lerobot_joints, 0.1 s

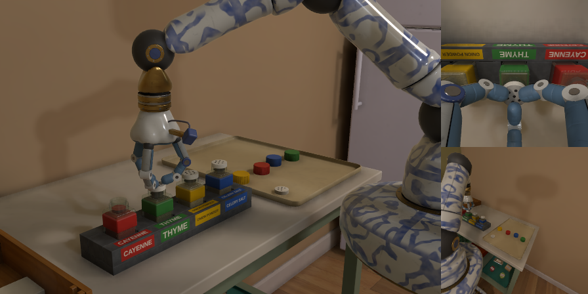R joints -33 41 19 77 -15 63 -7, 453 388 110, 2 0 -100, 48 88 1, 14, tips 0 -16 132, 13 7 132, -13 7 132. Torso joints 522. Base. Camera -204 930 444, 64 -71 -29, -74 -67 0
{"j1.pos": -33.0, "j2.pos": 41.3, "j3.pos": 19.3, "j4.pos": 77.2, "j5.pos": -15.1, "j6.pos": 63.1, "j7.pos": -6.6, "grip.pos": 10, "thumb_x.pos": 0.0, "thumb_y.pos": -16.5, "thumb_z.pos": 131.9, "index_x.pos": 12.7, "index_y.pos": 7.1, "index_z.pos": 131.9, "middle_x.pos": -12.7, "middle_y.pos": 7.3, "middle_z.pos": 132.2, "t1.pos": 521.8, "forward.pos": 0.0, "left.pos": 0.0, "turn_left.pos": 0.0}

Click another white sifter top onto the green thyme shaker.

{"j1.pos": -33.3, "j2.pos": 42.5, "j3.pos": 18.9, "j4.pos": 77.7, "j5.pos": -15.5, "j6.pos": 61.6, "j7.pos": -6.3, "grip.pos": 0, "thumb_x.pos": 0.0, "thumb_y.pos": -4.5, "thumb_z.pos": 124.9, "index_x.pos": -3.3, "index_y.pos": -1.9, "index_z.pos": 119.9, "middle_x.pos": 3.3, "middle_y.pos": -1.7, "middle_z.pos": 120.2, "t1.pos": 521.7, "forward.pos": 0.0, "left.pos": -0.1, "turn_left.pos": 0.0}
